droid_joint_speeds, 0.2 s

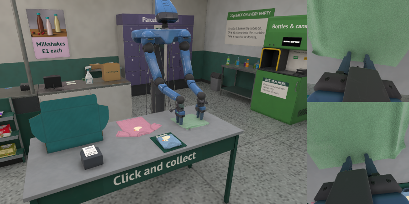R joints -10 24 55 0 -79 -81, 559 -131 14, 0 0 -100, 100 2 0, 40. L joints -13 24 55 0 -79 -76, 554 105 16, 0 0 -100, -100 -2 0, 41. Torso joints 806. Base. Camera 1965 -1092 830, -84 42 -34, 44 90 -1

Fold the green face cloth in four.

[0.00, 0.03, -0.08, 0.00, 0.05, 0.00, 0.57, 0.00, 0.03, -0.09, 0.00, 0.06, 0.00, 0.57, 0.000, 0.000, 0.000, 0.00]
